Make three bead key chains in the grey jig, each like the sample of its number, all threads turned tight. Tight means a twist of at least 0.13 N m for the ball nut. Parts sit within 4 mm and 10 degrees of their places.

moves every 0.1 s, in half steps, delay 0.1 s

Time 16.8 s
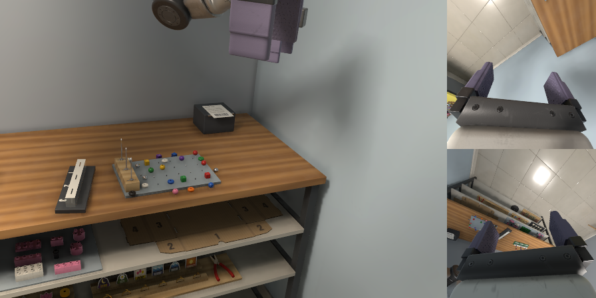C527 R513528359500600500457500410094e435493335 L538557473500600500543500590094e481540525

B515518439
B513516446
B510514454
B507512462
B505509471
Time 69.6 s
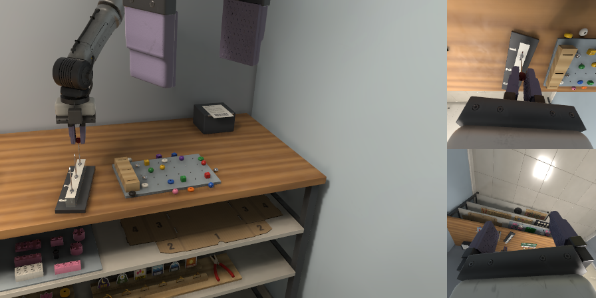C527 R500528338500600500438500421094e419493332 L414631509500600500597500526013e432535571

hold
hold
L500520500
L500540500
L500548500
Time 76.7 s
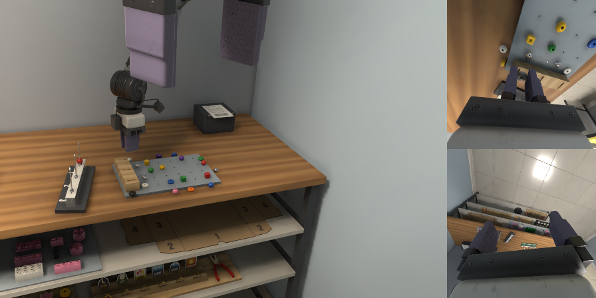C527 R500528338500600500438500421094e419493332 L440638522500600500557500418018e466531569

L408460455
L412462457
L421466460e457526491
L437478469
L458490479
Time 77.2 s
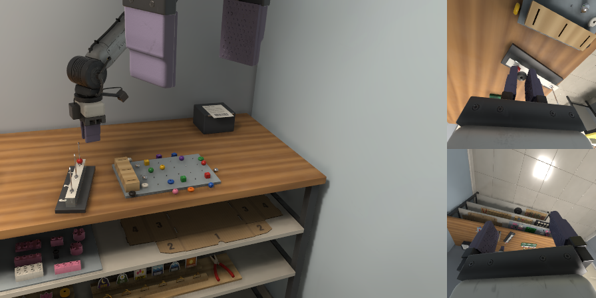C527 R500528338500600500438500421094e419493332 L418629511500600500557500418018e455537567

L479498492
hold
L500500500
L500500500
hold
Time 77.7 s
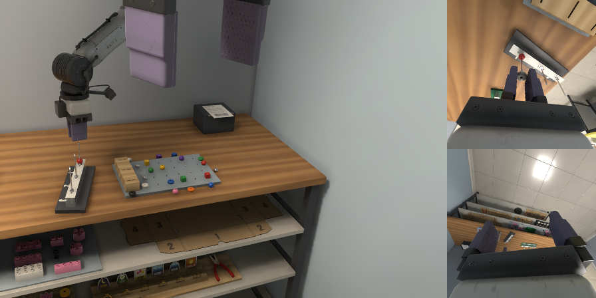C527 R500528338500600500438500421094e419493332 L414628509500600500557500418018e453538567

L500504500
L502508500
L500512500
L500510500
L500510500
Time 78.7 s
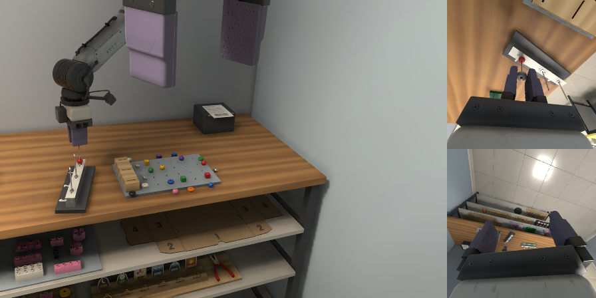C527 R500528338500600500438500421094e419493332 L414632509500600500557500418018e452540565

hold
L500516500
L500530500
L500536500
L500536500
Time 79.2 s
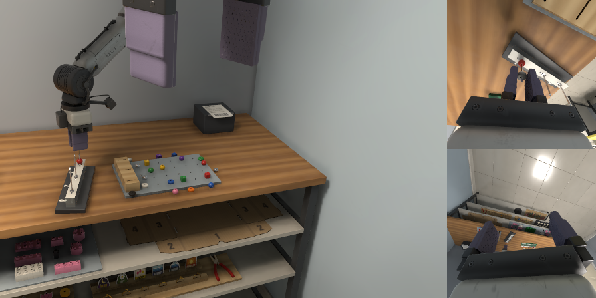C527 R500528338500600500438500421094e419493332 L414637509500600500557500418018e451542564

L500534500
L500528500
L500516500
L500506500
hold
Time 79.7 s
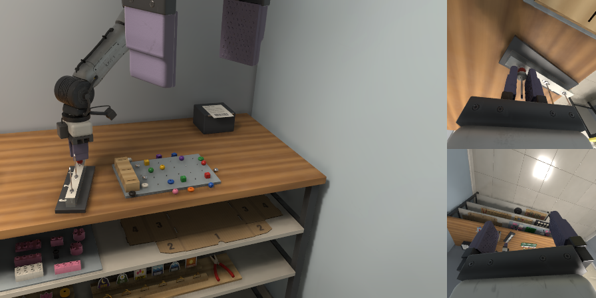C527 R500528338500600500438500421094e419493332 L414643509500600500557500418018e449544561

hold
L500500500500500500510
hold
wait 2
L508496505500502500500
L525486514500504500500
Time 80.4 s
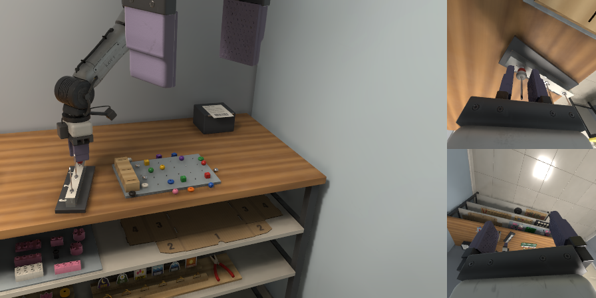C527 R500528338500600500438500421094e419493332 L414643509500600500557500418028e450544562

L550484524500506500500
L573492534500508500500
L585502539500512500500
L589504541500512500500
L587502541500512500500
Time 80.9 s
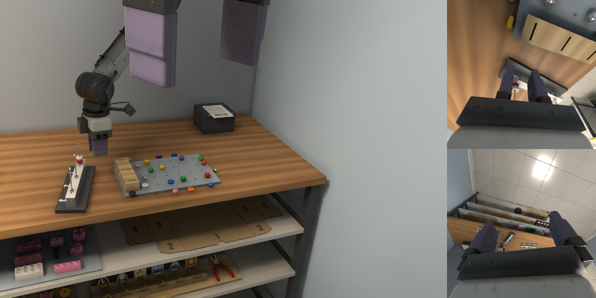C527 R500528338500600500438500421094e419493332 L428641516500600500551500414028e460538565

L588502543500512500500
L584502542500510500500
L575504536500508500500
L560502527500508500500
L546502522500506500500
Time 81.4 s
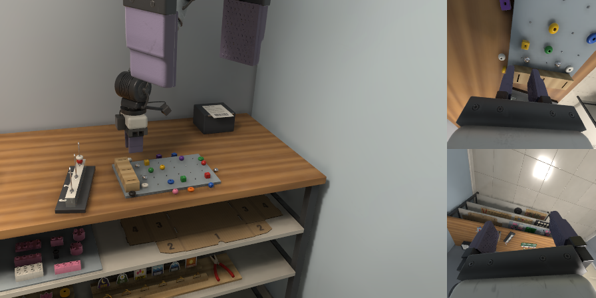C527 R500528338500600500438500421094e419493332 L451641527500600500542500409028e475528567

L529500516500504500500
hold
hold
hold
hold
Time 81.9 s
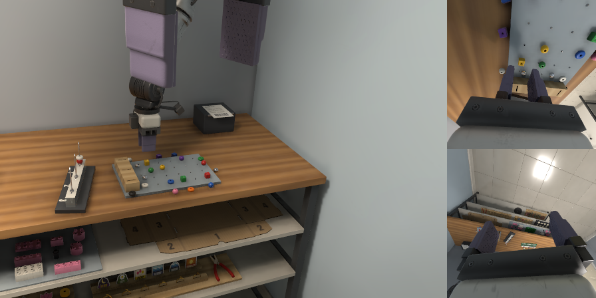C527 R500528338500600500438500421094e419493332 L456641530500600500540500408028e477526568

L500530500500494500500
L498558498500488500500
L498564496500490500500
L498550498
L502528500
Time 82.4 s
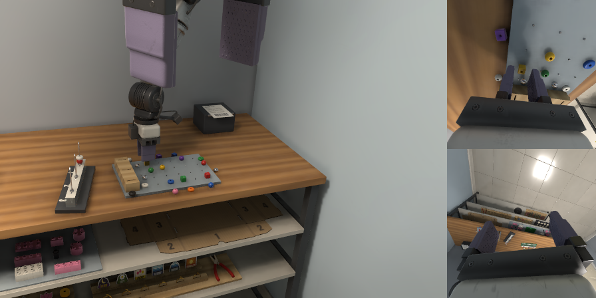C527 R500528338500600500438500421094e419493332 L456652529500600500545500411028e473534563

L500510500
hold
L500498502500498500500
L500500500
hold
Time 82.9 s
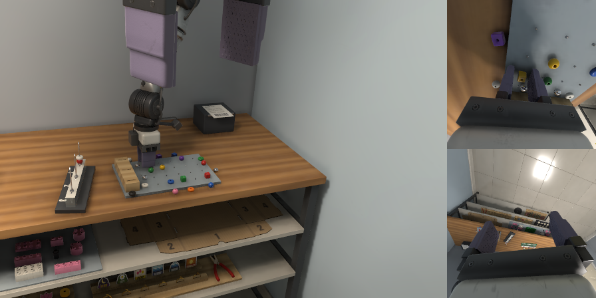C527 R500528338500600500438500421094e419493332 L456654529500600500546500411028e472535563

L500500498500500500472
hold
hold
hold
hold
hold
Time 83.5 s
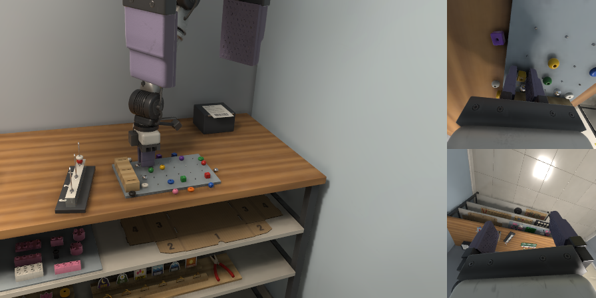C527 R500528338500600500438500421094e419493332 L456654529500600500546500411014e472535563

hold
hold
L500496500
L492472497500502500500
L477448490500506500500
L450442478500512500500
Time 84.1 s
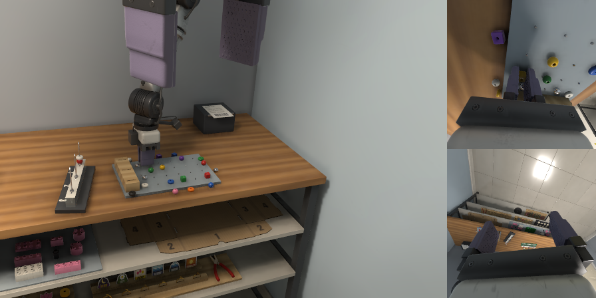C527 R500528338500600500438500421094e419493332 L455650529500600500545500411013e473532565

L425448466500516500500
L408454457500518500500
L406454455500518500500
L408454457500518500500
L410454457500520500500
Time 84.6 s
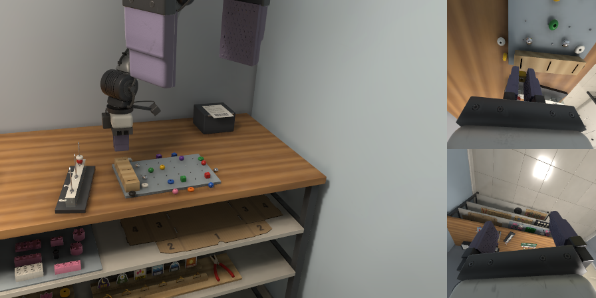C527 R500528338500600500438500421094e419493332 L435637519500600500532500405013e467533567

L415456459500518500500
L421460462500516500500e469524486
L442474472500512500500e475522486
L460488479500510500500
L479498490
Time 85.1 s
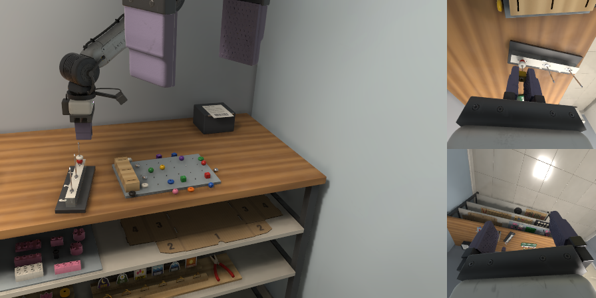C527 R500528338500600500438500421094e419493332 L416628510500600500518500402013e459539564

hold
hold
hold
hold
L500504500
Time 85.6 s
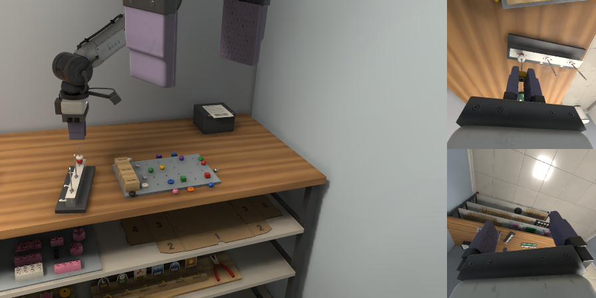C527 R500528338500600500438500421094e419493332 L414627510500600500517500401013e459540564

L500508500
L500510500
L500510500
L500510500
L500510500
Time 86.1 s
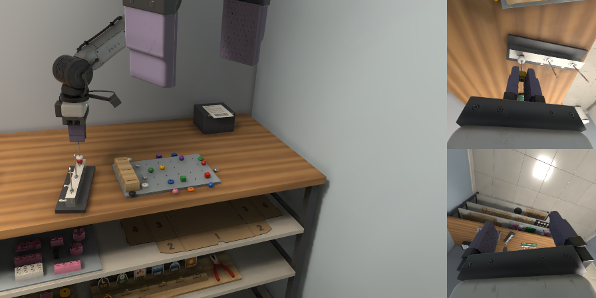C527 R500528338500600500438500421094e419493332 L414630510500600500517500401013e458541563

L500510500
L500508500
hold
L500502500
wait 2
L500518500
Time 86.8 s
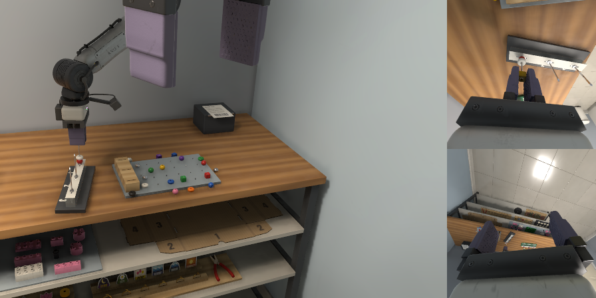C527 R500528338500600500438500421094e419493332 L414632510500600500517500401013e458541562

L500536500
L500542498
L500536500
L500522502
hold
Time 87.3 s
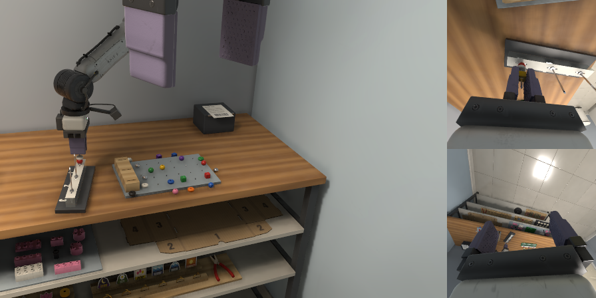C527 R500528338500600500438500421094e419493332 L414640510500600500517500401013e456544559

L500500500
hold
L500500500500500500515
hold
hold
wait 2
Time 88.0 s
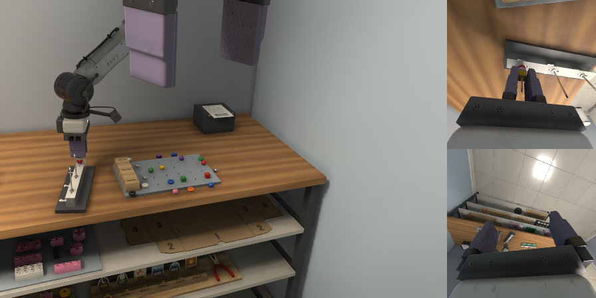C527 R500528338500600500438500421094e419493332 L414640510500600500517500401025e456545559

hold
L500494500
L500470500
L504446500
L524436496500496500500
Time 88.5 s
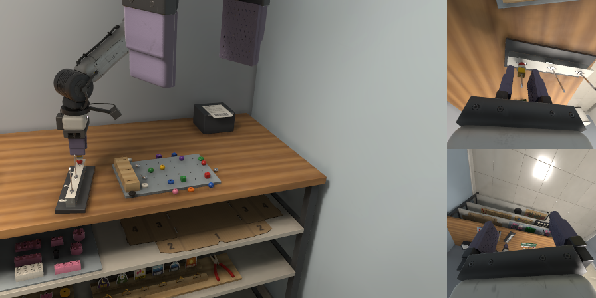C527 R500528338500600500438500421094e419493332 L414634509500600500517500401028e457542561

L549444490500492500500
L577478482500488500500
L591512479500486500500
L596532476500484500500
L597536478500484500500
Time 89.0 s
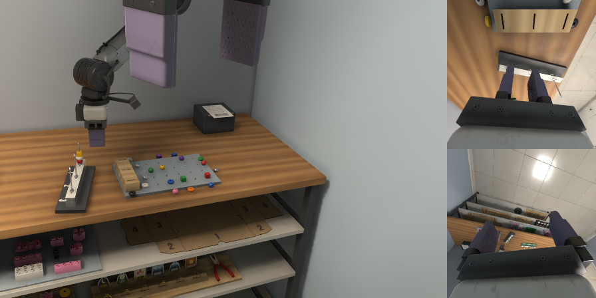C527 R500528338500600500438500421094e419493332 L433631505500600500527500404028e468538562

L597536478500486500500
L595536479498486500500
L589532479498486500500
L579528482500488500500
L561522485500490500500
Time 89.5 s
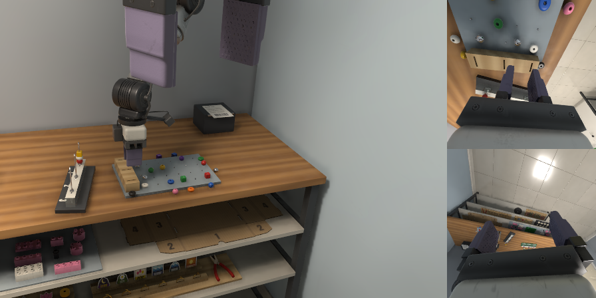C527 R500528338500600500438500421094e419493332 L456640500500600500539500408028e476538557

L543516491500494500500
L522508496500496500500
hold
hold
hold
L502516500500508500500
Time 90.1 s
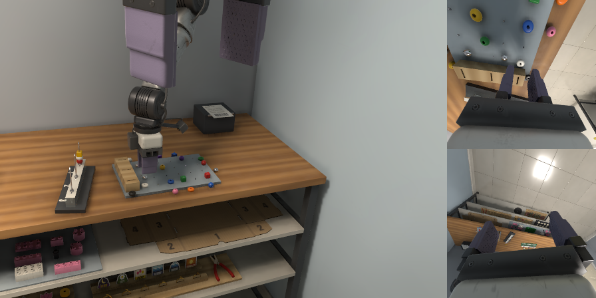C527 R500528338500600500438500421094e419493332 L462642499500600500542500409028e478539555

L502530502500518500500
L502542500500524500500
L502544502500524500500
L502542502500516500500
L502536500
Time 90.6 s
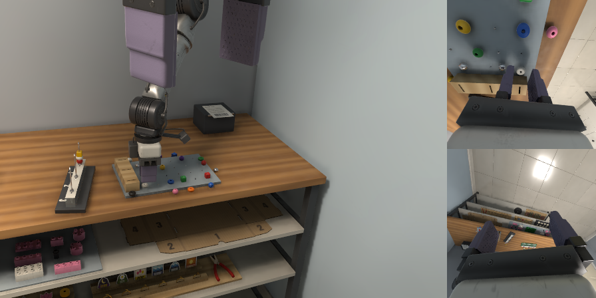C527 R500528338500600500438500421094e419493332 L462651499500600500527500404028e477543550

L500522500
hold
hold
hold
L500500500500500500472
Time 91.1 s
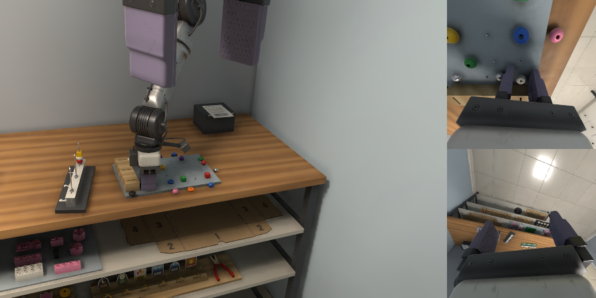C527 R500528338500600500438500421094e419493332 L462654499500600500525500403028e477545548

hold
hold
hold
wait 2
L500498500
L500494500
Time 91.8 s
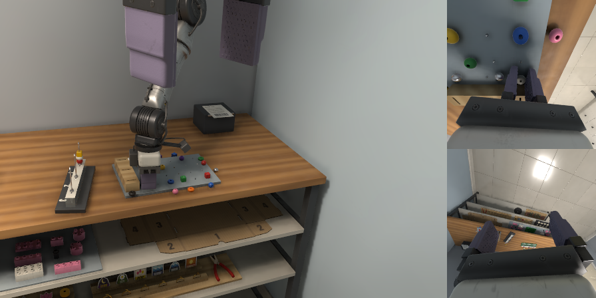C527 R500528338500600500438500421094e419493332 L462654499500600500525500403017e477545548

L500490500
L500490500
hold
hold
hold
L500504500
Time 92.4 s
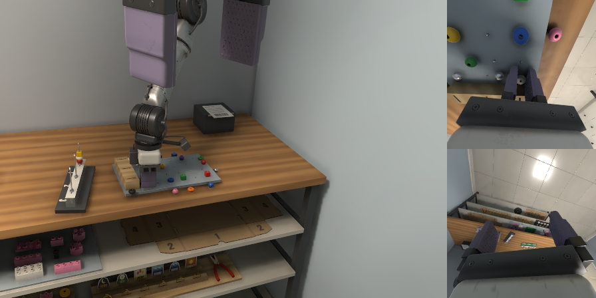C527 R500528338500600500438500421094e419493332 L462653499500600500526500403017e477544549

L500508500
L500506500
hold
L500500500
hold
L500500500500500500510
L500500500500500500508
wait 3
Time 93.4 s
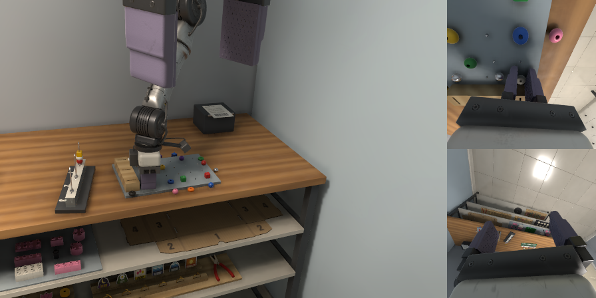C527 R500528338500600500438500421094e419493332 L462654499500600500525500403021e477545548

hold
hold
L500504500
L500506500
L500506500
hold
